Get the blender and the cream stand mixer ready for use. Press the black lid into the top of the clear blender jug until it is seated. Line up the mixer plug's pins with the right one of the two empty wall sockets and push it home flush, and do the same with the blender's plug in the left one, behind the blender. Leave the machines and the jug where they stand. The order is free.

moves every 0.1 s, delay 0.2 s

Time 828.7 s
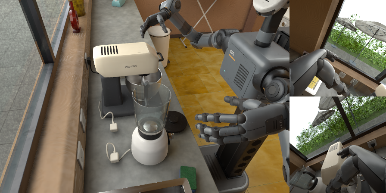C542 R511610498497539408401508506096t517487622i529606624m506607625r482607621e591657566 L541586336438542566574504567096t517513622i529394624m506393625r482393621e623652329

hold
R500502500 L500502500
R500508500e500508500 L500508500e500508500
R500516500e500516500 L500516500e500516500
R500522500e501522500 L500522500e500522501
R500525500e502524499 L500525500e501524502
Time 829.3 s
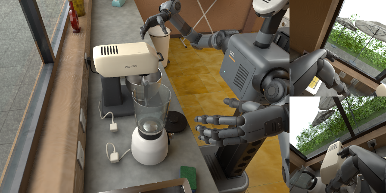C542 R511613498497539408401508506096t517487622i529606624m506607625r482607621e591659566 L541589336438542566574504567096t517513622i529394624m506393625r482393621e623654329

R500524500e502523499 L500524500e501523501
R500520500e500520500 L500520500e500520500
R500519500e500519500 L500519500e500519500
R500518500e500518500 L500518500e500518500
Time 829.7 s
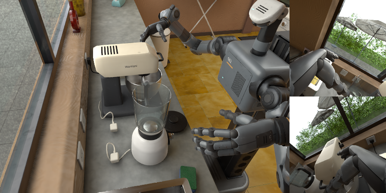C542 R511624498497538408401508506096t517487622i529606624m506607625r482607621e592669566 L541599336438542566574504567096t517513622i529394624m506393625r482393621e624664330

R500517500e500518500 L500518500e500518500
R501517500e499517501 L500517500e499517499
R501516500e498517501 L500515500e499516498
R500511500e496513501 L500511500e498512497
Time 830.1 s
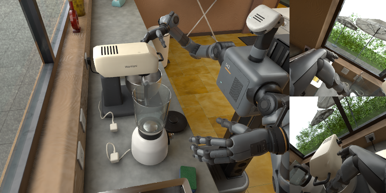C542 R511632498497539408401508506096t517487622i529606624m506607625r482607621e592677566 L541607336438542566574504567096t517513622i529394624m506393625r482393621e624673330

hold
hold
hold
hold
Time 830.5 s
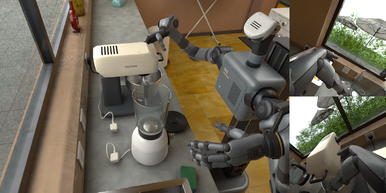C542 R511635498497539408401508506096t517487622i529606624m506607625r482607621e591682566 L541611336438542566574504567096t517513622i529394624m506393625r482393621e623678329

hold
hold
Lr500504501
Lr502523500
Lr505557482
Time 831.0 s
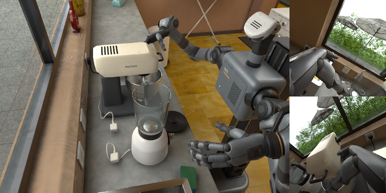C542 R511636498497539408401508506096t517487622i529606624m506607625r482607621e591682566 L541611336438542566574504567096t517513622i529394624m506393625r482393621e623677329

Lr504560457
Lr502539451
hold
hold
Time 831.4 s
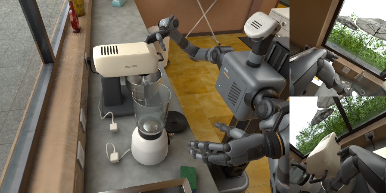C542 R511636498497539408401508506096t517487622i529606624m506607625r482607621e591682566 L541611336438542566574504567096t517513622i529394624m506393625r487456592e623678329

Lr500500494
L502500501500501502500t500496501i500503501m500504500r500499495
L505502503501506508500t500491502i499509501m500509500
L508504505501511514500t500489501i499511501m500512500
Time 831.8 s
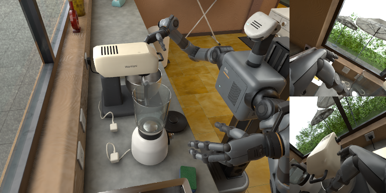C542 R511636498497539408401508506096t517487622i529606624m506607625r482607621e591682566 L541611336438542566574504567096t517513622i529394624m506393625r487460569e623678329

L509506506501513519500t500488501i499512500m500512500
L506506508501513523500t500488500i499511500m500512500
L501505512500512526500t500491500i499506500m500507500
L494503516498509528500t500482499i499508500m500509499r500500499
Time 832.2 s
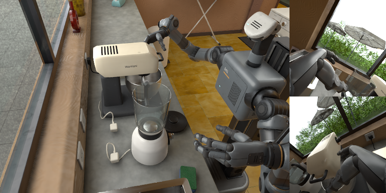C542 R511636498497539408401508506096t517487622i529606624m506607625r482607621e591682566 L545613339441527576581522555075t517499624i528408625m506407625r487460567e620689336

L483498521495506529500t500498500i500502500m500502500r500500501
L472493526492502528500t500493500i500504500m500505500r500501500
L461486532489496524500t500504500i500501500m500501501r500500501
L454480535487491520500m500501500
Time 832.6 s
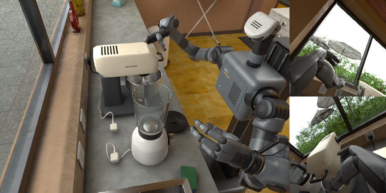C542 R511636498497539408401508506096t517487622i529606624m506607625r482607621e591682566 L540612347444507583570558542056t517488624i527416625m506415624r487460567e611703351

L453476536485489514500e468489508
L454476536483487509500e469483501
L455478535482486505500e471479497
L457481535481485502500
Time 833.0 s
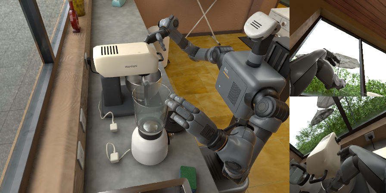C542 R511636498497539408401508506096t517487622i529606624m506607625r482607621e591682566 L520603361433507574546582534056t517490624i527417625m506417624r487460567e597702359

L459485535481484500500
L461490536481484498500
L462495537480483496500
L464499537479482494500
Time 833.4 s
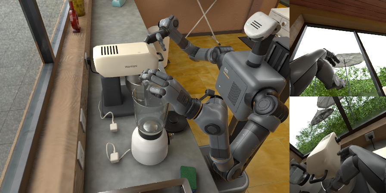C542 R511636498497539408401508506096t517487622i529606624m506607625r482607621e591682566 L501596376418523553538591519057t517490623i527417625m506416624r487460567e584692358

L467503539479481492500
L471506539480481490500
L476509538482481487500
L480513536483482484500
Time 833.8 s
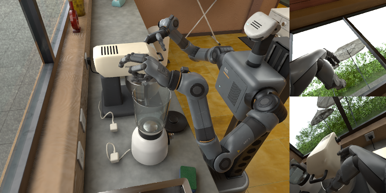C542 R511636498497539408401508506096t517487622i529606624m506607625r482607621e591682566 L485597392412544519545590501057t517490623i527417625m506416624r487460567e572680361

L483517533484485481500
L486523530486488479500
L487532528486491476500
L486539525487494475500
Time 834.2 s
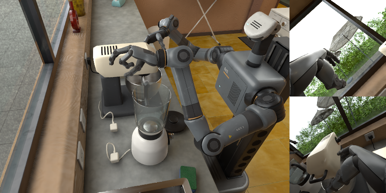C542 R511636498497539408401508506096t517487622i529606624m506607625r482607621e591682566 L476604407426566485567574494057t517490623i527417625m506416624r487460567e561665368

L487545520489497477500
L489548516491499480500
L491546510493499483500
L494537505495499488500
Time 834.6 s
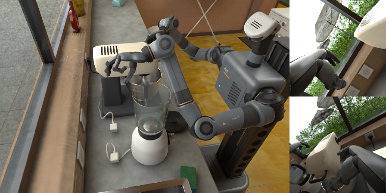C542 R511636499497539408401508506096t517487622i529606624m506607625r482607621e591682566 L472623417455583466589544489057t517490623i527417625m506416624r487460567e556656379

L497520502497499494500
hold
hold
hold
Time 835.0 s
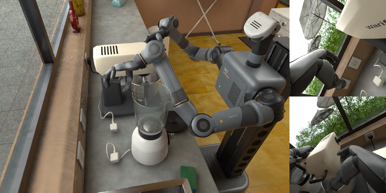C542 R511636498497539408401508506096t517487622i529606624m506607625r482607621e591682566 L469636418469586459595529488057t517490623i527417625m506416624r487460567e555657383

hold
L496515500499499495500
L493532501497498491500
L492541500495498490500
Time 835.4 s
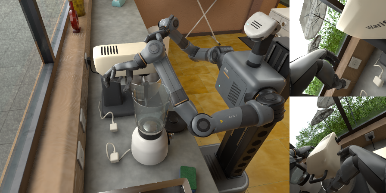C542 R511636498497539408401508506096t517487622i529606624m506607625r482607621e591682566 L469636418469586459595529488057t517490623i527417625m506416624r487460567e555657383

L492544496495497491500
L495546494497494492500
L498546492499492493500
L498544493503491493500
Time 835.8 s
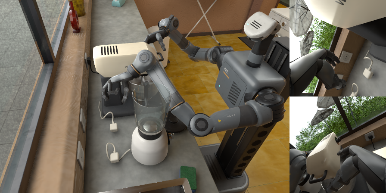C542 R511636499497539408401508506096t517487622i529606624m506607625r482607621e591682566 L466655418484587453599513491057t517490623i527417625m506416624r487460567e555660386

L496542494507490493500
L492536497507491493500e500501507
L489530500506493494500e497492506
L488522501506494495500e496489508
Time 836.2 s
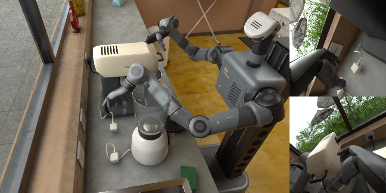C542 R511636498497539408401508506096t517487622i529606624m506607625r482607621e591682566 L465674415501590457600502506057t517490623i527417625m506416624r487460567e556666389

L490517501505495495500
L493513502503497496500
L495510502503498498500
L497506501
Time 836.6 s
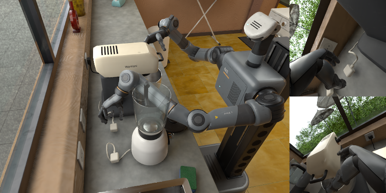C542 R511636498497539408401508506096t517487622i529606624m506607625r482607621e591682566 L461684416512593464599492514057t517490623i527417625m506416624r487460567e555662393

hold
L500499499500500500500
hold
hold
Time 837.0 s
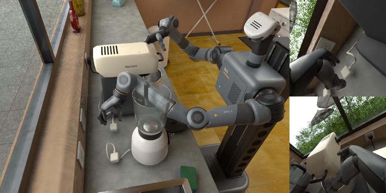C542 R511636498497539408401508506096t517487622i529606624m506607625r482607621e591682566 L460686416514593467598491516057t517490623i527417625m506416624r487460567e555662395

L500507499500500498500t500498500i500502500m500502500
L500514498501499496500t500491500i500504500m500504500r500500499
L500516498501499496500t500498500i500502500m500502500
L500514499500500497500t500489499i500505499m500505499r500500499
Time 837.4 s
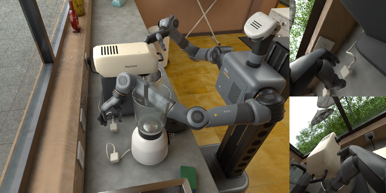C542 R511636498497539408401508506096t517487622i529606624m506607625r482607621e591682566 L460688416516593467598488516055t517489624i527418625m506417624r487460567e555661396

L501512499500500497500t499500500i500502500m500502500
L501510498t500490499i500505500m500505500
L500505499501500499500t502474494i499514498m500513497r500500497
Lt500497500i500504500m500504500r500500501
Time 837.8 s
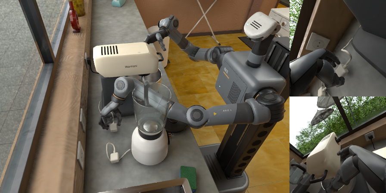C542 R511636498497539408401508506096t517487622i529606624m506607625r482607621e591682566 L460694415521592468597484516043t517481623i526422624m506422624r487460566e555662398

L500498500m500500501
L500498500t502481495i499512498m500510498r500500501
L500498500t505459482i498522494m500520492r500500497
L500497500t508450472i498528491m500525489
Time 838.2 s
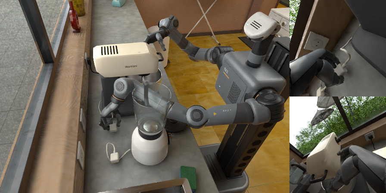C542 R511636498497539408401508506096t517487622i529606624m506607625r482607621e591682566 L460695415522592468597483516035t516477623i526426625m506426624r487460567e555662398

L500497500t508452473r500500497
L500497500t508451472i498530489m500527488r500500497
Lr500500497
Lt508454474i498529490m500526489r500500497
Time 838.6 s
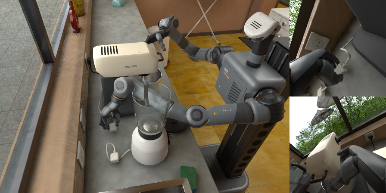C542 R511636498497539408401508506096t517487622i529606624m506607625r482607621e591682566 L460694415522592468597483516029t516473622i526427625m506428624r487460563e555661399

Lt507476487i499516495m500512496r500500497
Lt503490496i499512497m500507500
Lt499525511i500494504m500491507r500501506
R501499500 Lm500491505r500501506
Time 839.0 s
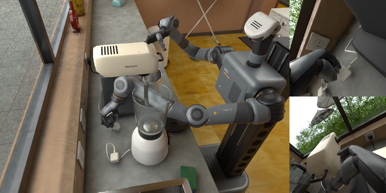C542 R511636499497539408401508506096t517487622i529606624m506607625r482607621e591682566 L460694415522592468597483516000t518447614i525442621m506445619r487460559e555661399

Lt499522508m500491504r500500506
Lr500499503
Lt500504500i500499500
Lt500503500
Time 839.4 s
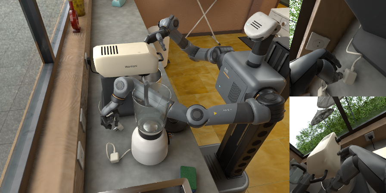C542 R511636499497539408401508506096t517487622i529606624m506607625r482607621e591682566 L460694415522592468597483516016t517469623i525436625m506436624r487460565e555661399

L500499500
L500493501499500501500t500508500i501494500m500494500
L500485502t500515500i501488500m500488500
L499482502498500502500t500516500i502484500m500484500
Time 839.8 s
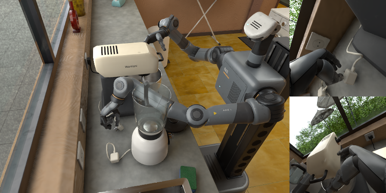C542 R511636498497539408401508506096t517487622i529606624m506607625r482607621e591682566 L460693415522592468597483516020t517472623i525436625m506436625r487460566e555661399

L499484502498500502500t500513500i501486500m500486500
L500490501t500507500
Lt500503500
hold
